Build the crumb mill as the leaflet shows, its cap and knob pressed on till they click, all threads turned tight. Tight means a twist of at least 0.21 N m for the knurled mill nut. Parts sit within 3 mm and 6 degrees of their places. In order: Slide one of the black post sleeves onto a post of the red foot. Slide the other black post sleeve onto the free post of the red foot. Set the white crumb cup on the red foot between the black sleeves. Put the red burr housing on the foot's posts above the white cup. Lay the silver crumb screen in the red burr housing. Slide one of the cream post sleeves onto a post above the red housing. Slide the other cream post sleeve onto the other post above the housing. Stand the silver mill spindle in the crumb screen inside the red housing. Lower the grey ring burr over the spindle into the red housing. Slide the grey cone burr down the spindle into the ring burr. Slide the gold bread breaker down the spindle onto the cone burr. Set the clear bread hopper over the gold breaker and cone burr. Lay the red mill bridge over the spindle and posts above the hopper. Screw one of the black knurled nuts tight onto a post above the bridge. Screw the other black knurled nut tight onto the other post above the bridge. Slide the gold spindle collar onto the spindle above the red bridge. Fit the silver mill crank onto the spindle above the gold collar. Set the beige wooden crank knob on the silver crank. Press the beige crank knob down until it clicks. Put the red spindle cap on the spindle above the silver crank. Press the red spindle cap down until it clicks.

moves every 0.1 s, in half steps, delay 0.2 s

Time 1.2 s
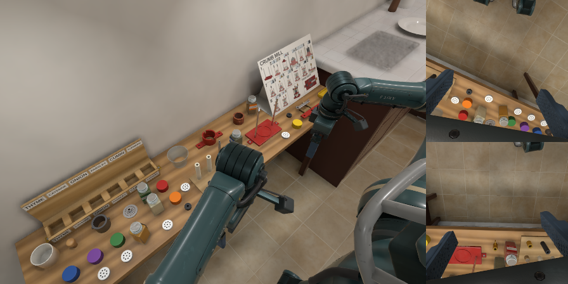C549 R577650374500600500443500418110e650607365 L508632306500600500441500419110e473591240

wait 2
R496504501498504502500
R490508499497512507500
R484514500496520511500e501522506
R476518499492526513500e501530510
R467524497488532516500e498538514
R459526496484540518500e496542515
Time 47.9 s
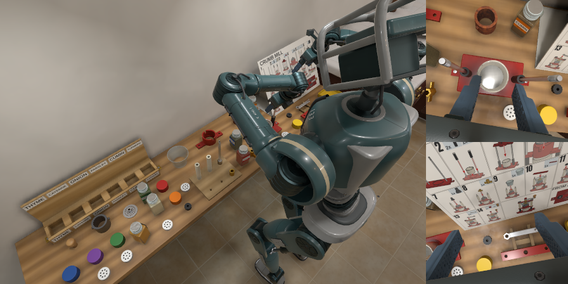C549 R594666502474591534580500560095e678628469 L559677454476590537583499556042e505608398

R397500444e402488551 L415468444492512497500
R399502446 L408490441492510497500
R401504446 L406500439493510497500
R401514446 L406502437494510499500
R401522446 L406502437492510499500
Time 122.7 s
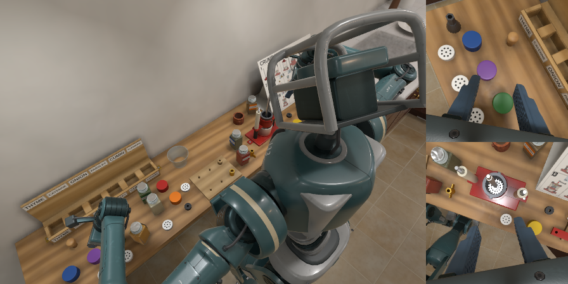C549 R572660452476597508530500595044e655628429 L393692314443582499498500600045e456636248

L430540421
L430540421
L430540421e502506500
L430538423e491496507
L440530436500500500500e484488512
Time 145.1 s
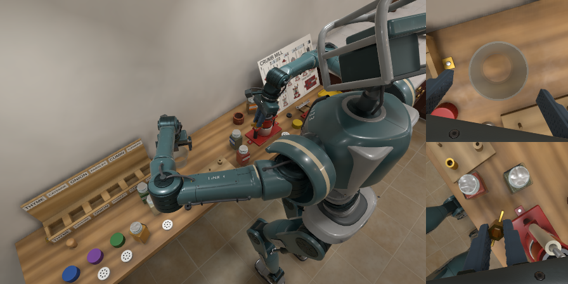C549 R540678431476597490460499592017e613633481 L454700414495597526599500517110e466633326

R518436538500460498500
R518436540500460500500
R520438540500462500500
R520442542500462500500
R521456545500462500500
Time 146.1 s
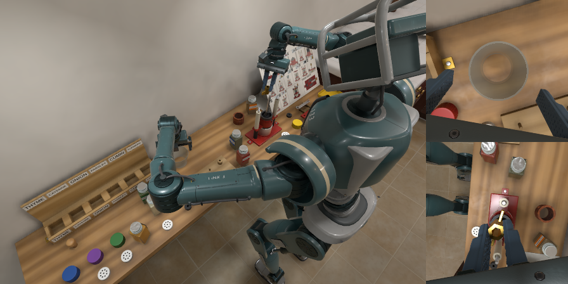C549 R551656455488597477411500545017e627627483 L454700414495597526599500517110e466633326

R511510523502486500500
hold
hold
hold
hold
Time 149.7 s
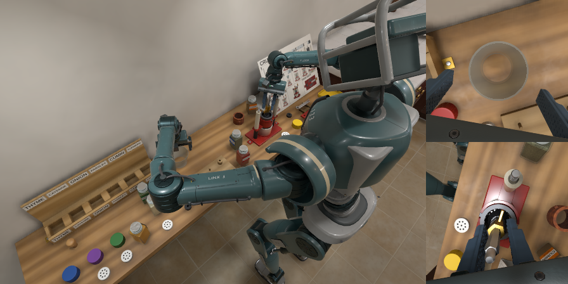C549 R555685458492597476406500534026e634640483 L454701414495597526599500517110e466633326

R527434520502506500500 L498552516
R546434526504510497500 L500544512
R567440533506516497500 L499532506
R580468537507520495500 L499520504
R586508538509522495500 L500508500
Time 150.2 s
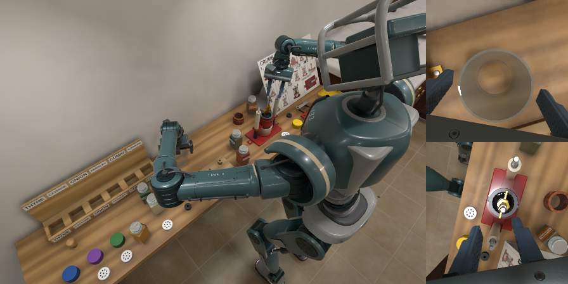C549 R565669464491598480408500540039e642633483 L454712418495597525599500517110e466637332

R584542536507520493500 L500500500500502500481
R580560535507520493500
R578568533507520493500
R578570533507518493500 L500500500
R578568533507518495500
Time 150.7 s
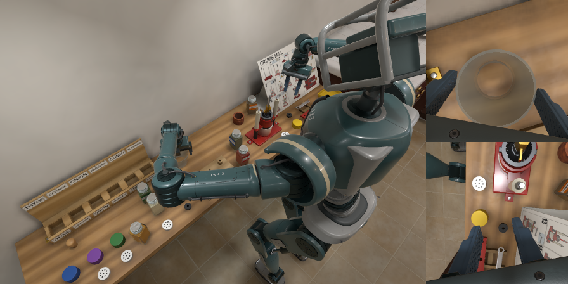C549 R588680474493599489419501558039e664634476 L454713418496597526599500516094e466638332

R576568535507518495500
R576568533507520495500 L509490505500500500497
R576568533507518493500 L526468512
R578566533507518493500 L548450523500504500500
R578566535507518495500 L567442533500506500500
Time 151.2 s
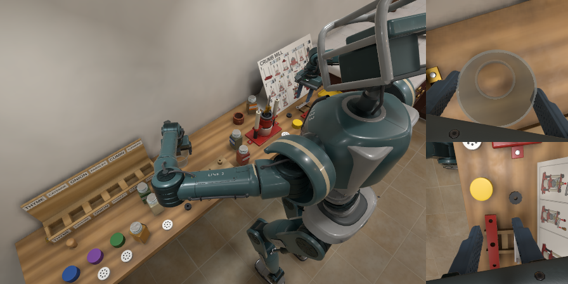C549 R606696482497600495428501570039e680634466 L456710419496597525599500516094e466637332

R569560530505518495500 L580442539500506500500
R556548524505514495500 L587442540500506500500
R537530515504508497500 L587442540500508500500
R517514508502504500500 L586442538500508500500e503472546
L584442538500508498500
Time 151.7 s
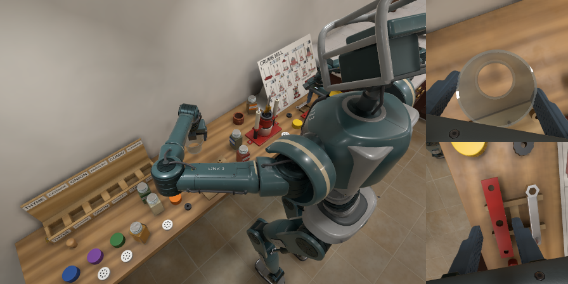C549 R622710489500600500439500579039e687632460 L479694429497597526600500510094e466632340

L584442538500506498500
L587442540500506500500
L587442540500506500500
L587442540500508500500
L585440540500508500500
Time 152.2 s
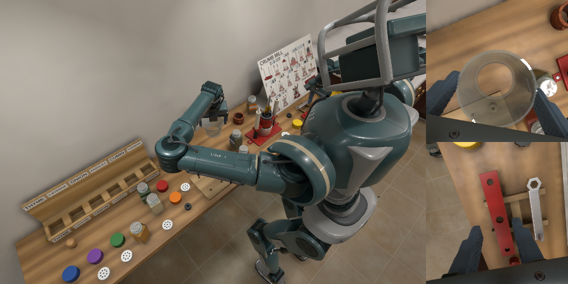C549 R622710489500600500439500579039e687632460 L501679439499597525600500504094e469625355

L585442540500508500500
L585442540502506498500e536460566
L584442538502506498500e539460563
L584440538500506500500
L586442538500508500500
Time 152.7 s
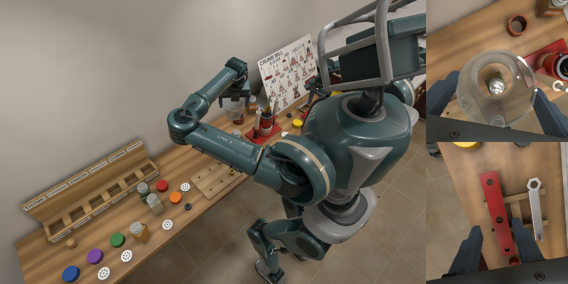C549 R622710489500600500439500579039e687632460 L523663449501597526600500498094e477616372

L587442540500508500500
L589448540502508500500
L591462541502506498500
L587476540500506498500
L572490534500506498500
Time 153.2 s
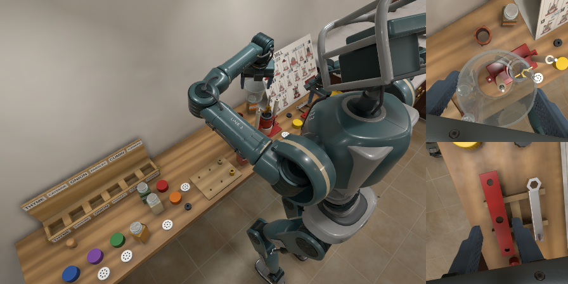C549 R622710489500600500439500579039e687632460 L547651459503597526600499491094e492608388

L548498521
L522500509
hold
hold
hold
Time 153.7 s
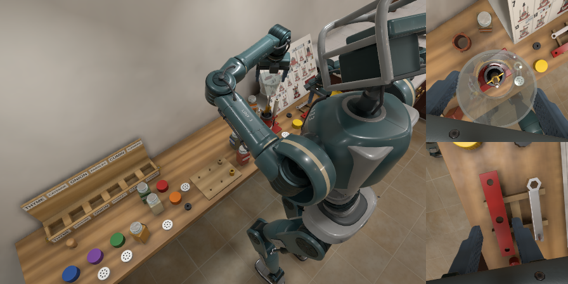C549 R622710489500600500439500579039e687632460 L555650463504597525599499489094e501607395

hold
L506504485500500502500
L512512474
L511524478
L505540491
L500560498
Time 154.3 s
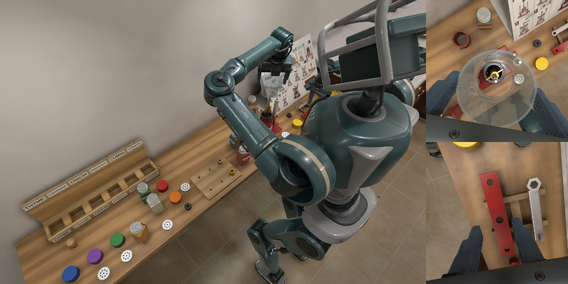C549 R622710489500600500439500579039e687632460 L557654459503597526599500489094e500608394

L500576500498500500500
L500582500
L500582500
L500574500
L500562498
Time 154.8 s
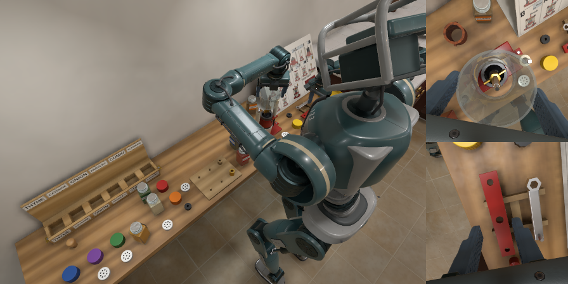C549 R622710489500600500439500579039e687632460 L557674459503597525599500489094e498617395

L502536498
L500512500
hold
hold
L500504500
L500512498
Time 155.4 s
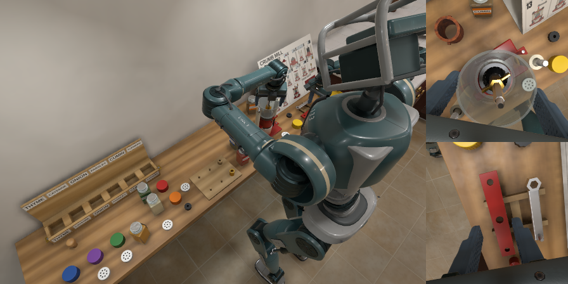C549 R622710489500600500439500579039e687632460 L557680459503597525599500489094e498621396

L500516498
L500516500
L500514502
L500514500
hold
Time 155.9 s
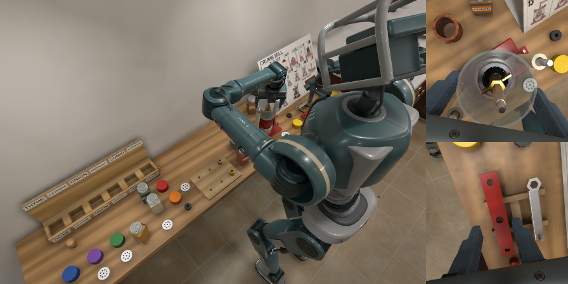C549 R622710489500600500439500579039e687632460 L557684459503597525599500489094e498623396

hold
L500500500
hold
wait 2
L500500500500500500510
hold
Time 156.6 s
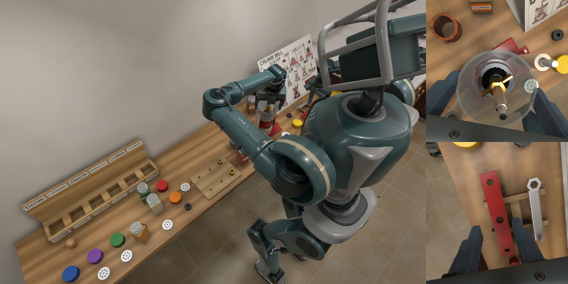C549 R622710489500600500439500579039e687632460 L557685458503597525599500489094e498624396

hold
hold
R500508500 L500490498
R496528501 L499464490
R496544501 L489448477500498500460
R496550501 L467456456498490500460
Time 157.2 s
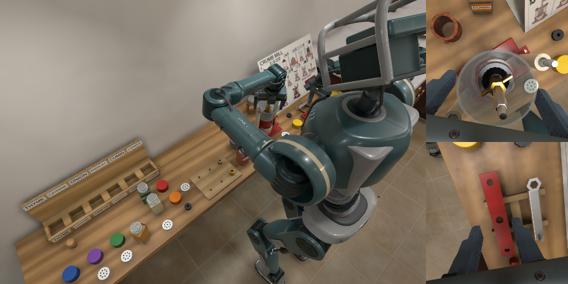C549 R622713489500600500439500579039e687633461 L557682458503597525599500489103e497622395

R500546500 L446476437496482501460
R500536500 L430500423496478501460
R500522500 L425518418494476499460e435498429
R498510500 L423530416493474497467e441504426
R500502500500498500477 L423534418493474497500
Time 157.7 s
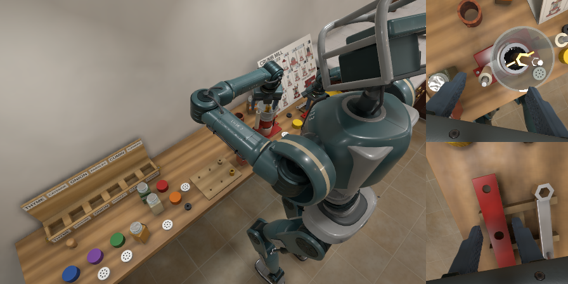C549 R621723489500600500439500579039e684636463 L545677444500597523600500502070e484618382

L423536418493474497500
L425536418492474497500
L425536418493474497500
R500500500 L425534418493474497500
L425534416493474497500
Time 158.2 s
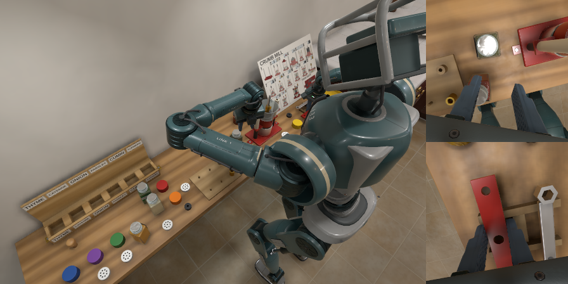C549 R621723489500600500438500578025e684636463 L523686421498599517596497528041e470623359

R495490497 L425534418492474499500e478512390
R484468490 L425536418494474499500e490508392
R471444480 L425534418493474497500
R457426468 L425534416493474497500
R446418461 L425534418493476497500
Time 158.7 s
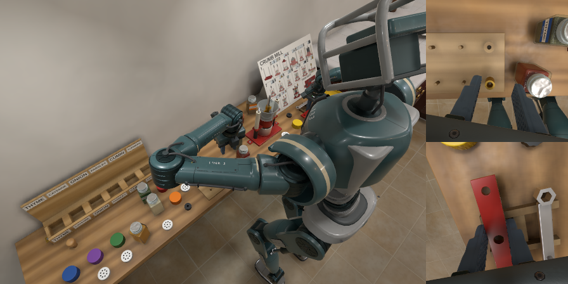C549 R618718487500600500438500578025e684635463 L503695399497599511587497550041e466627330

R441418458 L425536418493476497500
R441418458e473498524 L425534418493474497500
R441418458500498500500e464494530 L425534418494474499500
R441418458 L425534418494474499500
R443420458 L425534418493474497500
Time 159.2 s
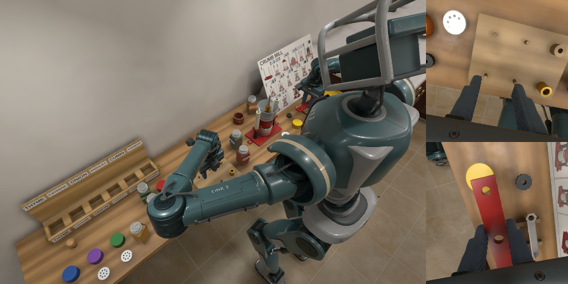C549 R604696477500600501438499578025e678634468 L483704378498600505573498568041e472630303

R441420458498498500500 L432532423493476497500
R441420458 L444526435494480499500
R441420456 L459518455496486499500
R439424454 L479508479
R432434451500498500500
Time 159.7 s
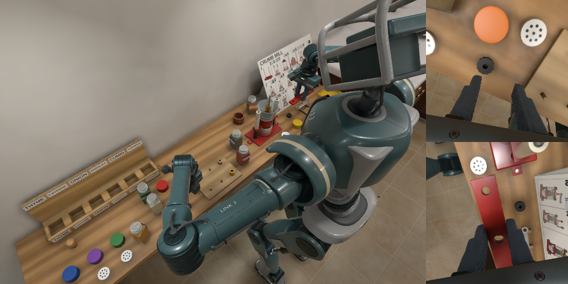C549 R589675465500600500437500577025e662632477 L467712361500600500558500581041e479631290

R425450446e393476528
R418468439e391460518
R414484438e390462510
R419494441500498500500e397474503
R434498451e413488497
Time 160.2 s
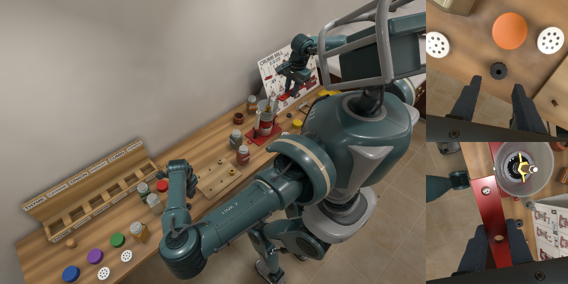C549 R572664453500600501436500577025e635625483 L467712360500600500558500582041e479631290

R455500466
R477500483
R493500495500500502500
hold
hold
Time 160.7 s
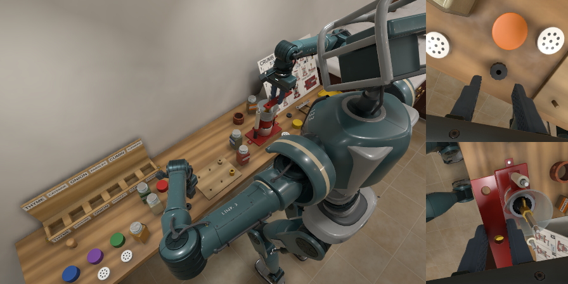C549 R559663443500600501435499576025e621623483 L467712360500600500558500582041e479631290

hold
R493502519
R485502539
R481502547
R480502545
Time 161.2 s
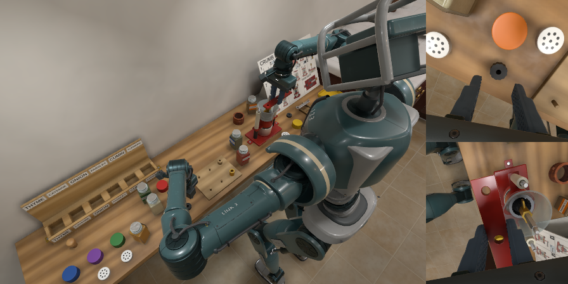C549 R558663446500600501435499576025e622624483 L467712360500600500558500582041e479631290

R481508539500500500500
R485512533
R491520520
R497524507
R500524500
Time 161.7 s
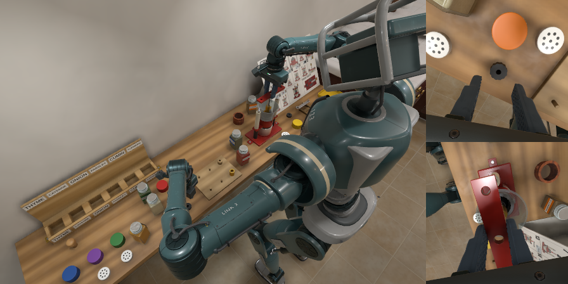C549 R553666456500600500436500576025e622626483 L467712360500600500558500581041e479631290

R500520498
R500516500
R500516500
R500518500
R500520500
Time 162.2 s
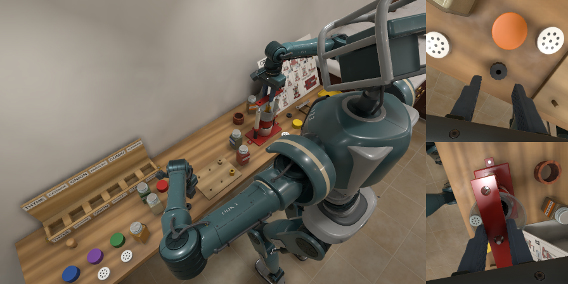C549 R553672456500600501436499576025e623628483 L467712360500600500558500582041e479631290

R500518500
R500516500
R500514500
R500512500
hold
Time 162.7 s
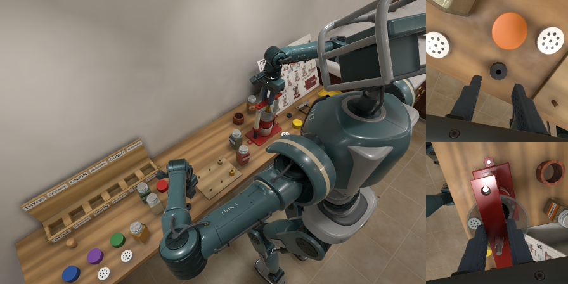C549 R553676456500600501436500576025e623631483 L467712360500600500558500582041e479631290

R500502500
hold
hold
R500504500
R500510500
R500514500
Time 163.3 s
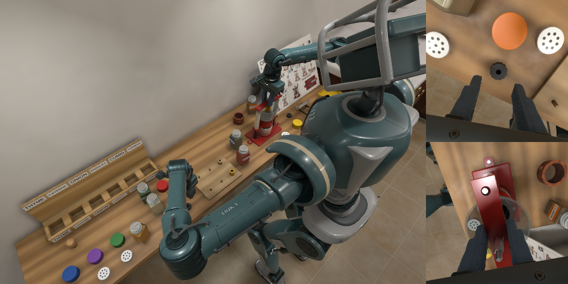C549 R553677456500600501436500576025e623631483 L467712360500600500558500582041e479631290

R500512498500498500500
R500508498500496500500
R500504500500494500500
R500504500498502502500
R500504500498508502500
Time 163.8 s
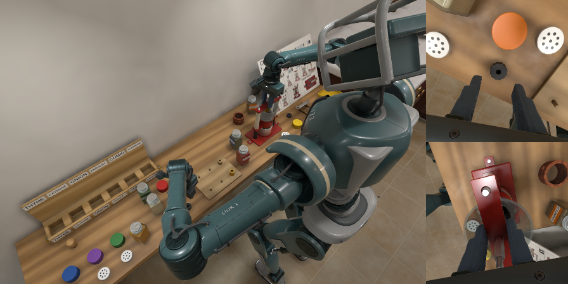C549 R553680456500600501434500575025e623632483 L467712360500600500558500582041e479631290

R500508500500504500500
R500510500500498500500
R500508500
hold
hold
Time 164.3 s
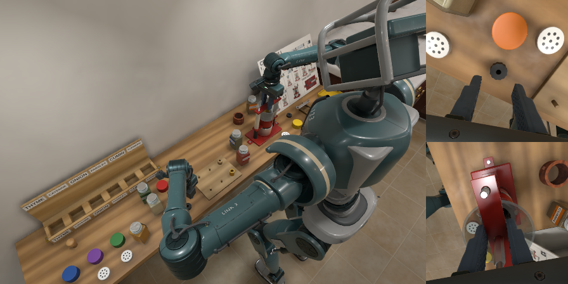C549 R553682456499600500435500576025e624633483 L467712360500600500558500582041e479631290

hold
R500502500502500498510
R500502500502500498509
hold
hold
R500484500
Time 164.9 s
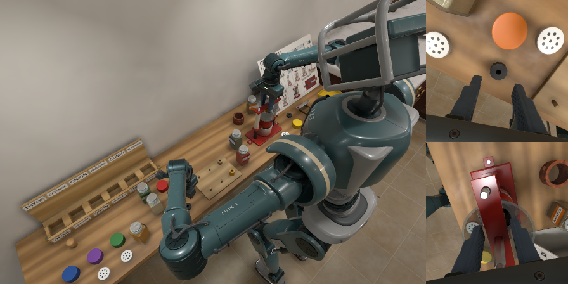C549 R553682456500600501435500576034e623633483 L467712360500600500558500582041e479631290

R500460500
R511448508500500500507
R534456523
R557472542
R573488556
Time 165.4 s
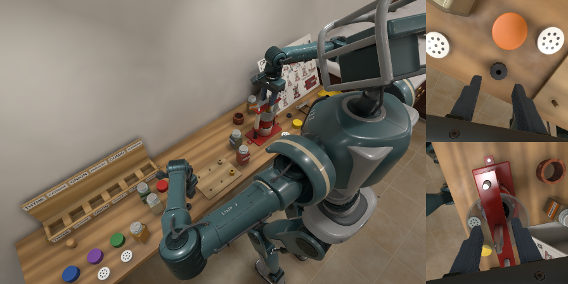C549 R556673458500600501435499576041e626629483 L466712360500600500558500582041e479631290

R582498561498500500500e600498496
R586502562e601496487
R584508561
R582522561
R571544554
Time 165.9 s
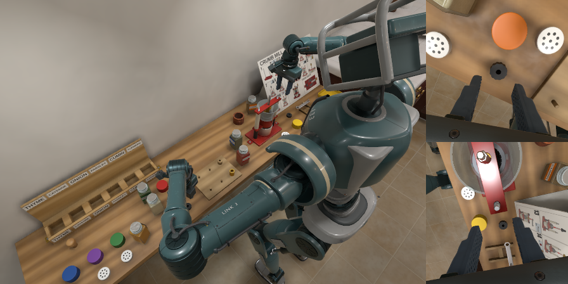C549 R579673475500600500435500576041e651629481 L467712360500600500558500582041e479631290

R557568544
R541586530
R527598520502502500500
R518602514
R514602510
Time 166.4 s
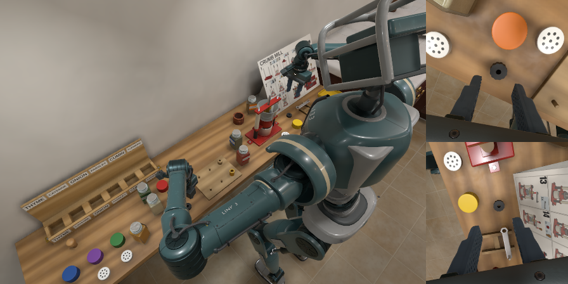C549 R590690484500600500436500577041e665634476 L467712360500600500558500582041e479631290

R511592506
R509574505
R505548503
hold
R500504502
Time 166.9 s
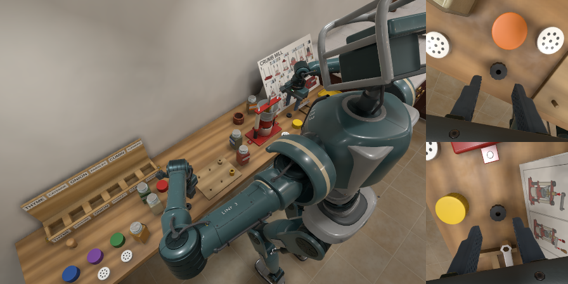C549 R593712485500600500436500577041e666640475 L467712360500600500558500582041e479631290

hold
hold
R500520500
R500542502e490506503
R500554500
R500550502
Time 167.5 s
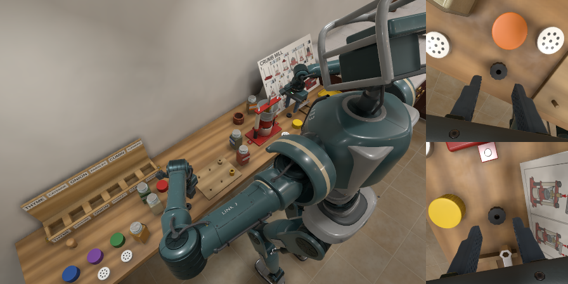C549 R593718486500600500436500577041e665641475 L467712360500600500558500582041e479631290

R500540500
R500528500
hold
R500504500
hold
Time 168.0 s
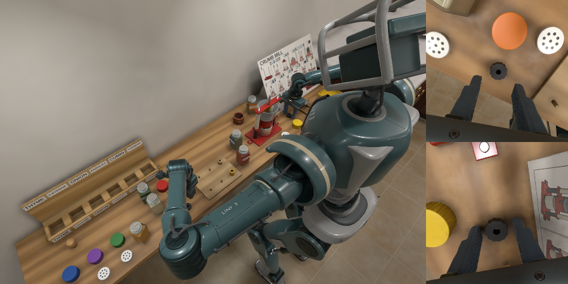C549 R593725486500600500436500577041e663644475 L467712360500600500558500581041e479631290

R500500500500500500476
hold
R500500500
hold
hold
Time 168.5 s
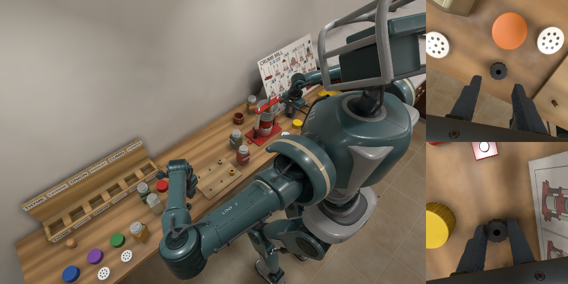C549 R593725486500600500436500577027e663644475 L467712360500600500558500582041e479631290

hold
R500482500
R500450500
R498418500
R500396500
R500386500
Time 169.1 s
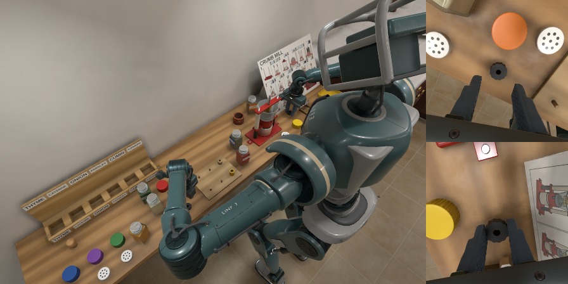C549 R593716486499600500436500577027e665641475 L467712360500600500558500582041e479631290

R500384500
R500386498
R500386500
R495386497e491464507
R489386492
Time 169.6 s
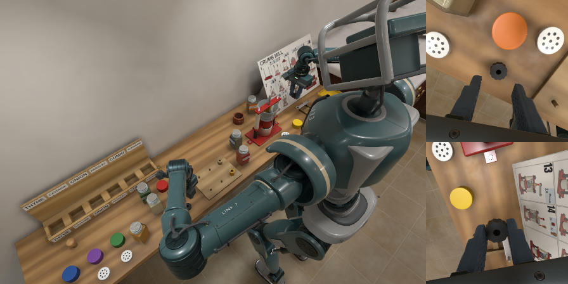C549 R593686486500600500436499577027e668633475 L467712360500600500558500582041e479631290

R469402478
R442430460
R419460445
R408484437
R422510447
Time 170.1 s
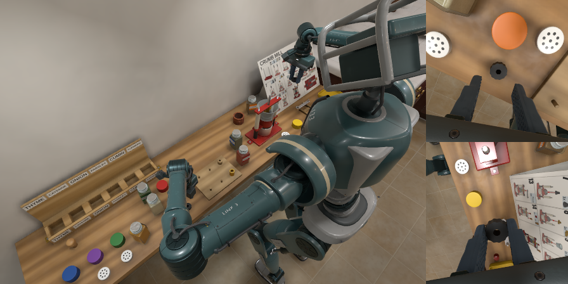C549 R582664478500600501436500577027e655626480 L467712360500600500558500582041e479631290

R453538468
R482544486
R495526497500498502500
hold
hold
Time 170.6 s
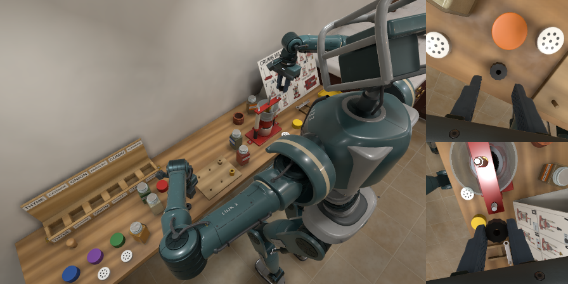C549 R571670471500600501436499576027e644629483 L467712360500600500558500581041e479631290

hold
R489502492
R479506483
R480512485
R489516492
R497512496
